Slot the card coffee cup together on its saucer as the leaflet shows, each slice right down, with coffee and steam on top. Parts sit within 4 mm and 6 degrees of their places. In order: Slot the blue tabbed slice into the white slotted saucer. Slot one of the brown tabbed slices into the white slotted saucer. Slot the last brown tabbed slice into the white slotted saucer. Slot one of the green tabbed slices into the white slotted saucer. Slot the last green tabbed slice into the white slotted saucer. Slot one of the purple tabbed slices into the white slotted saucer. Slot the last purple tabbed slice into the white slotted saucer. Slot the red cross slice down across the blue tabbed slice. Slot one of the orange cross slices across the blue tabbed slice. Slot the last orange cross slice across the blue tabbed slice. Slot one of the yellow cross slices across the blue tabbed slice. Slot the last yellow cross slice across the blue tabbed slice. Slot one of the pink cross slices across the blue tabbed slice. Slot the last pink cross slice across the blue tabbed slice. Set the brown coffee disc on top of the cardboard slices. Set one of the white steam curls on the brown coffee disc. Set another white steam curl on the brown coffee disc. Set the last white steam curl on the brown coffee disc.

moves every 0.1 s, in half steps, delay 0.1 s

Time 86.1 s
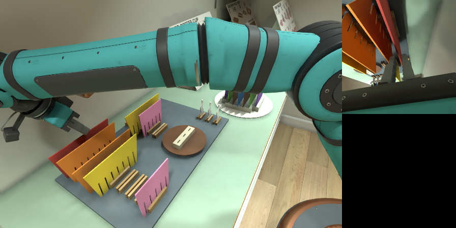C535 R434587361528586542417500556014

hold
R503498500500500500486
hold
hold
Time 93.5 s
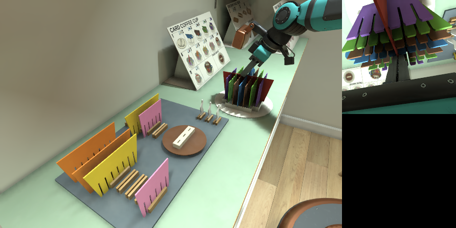C535 R563584433458587528445500416008

hold
hold
R500484497
R499460496
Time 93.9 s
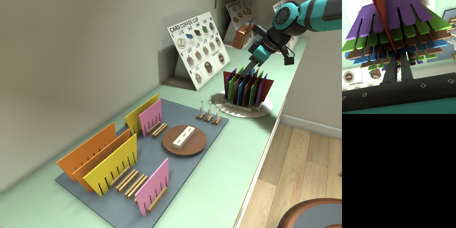C535 R563584433458587527445500416009

R487444487500504500500
R470446475500512500500
R444460458500524500500
R418478438500534500500
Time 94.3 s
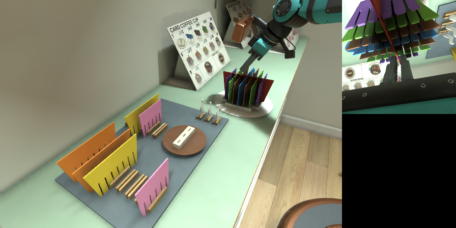C535 R559576430460587529441500419009

R399488423500542500500
R389492415501546501500
R385496412501548501505
R385496410502548501500
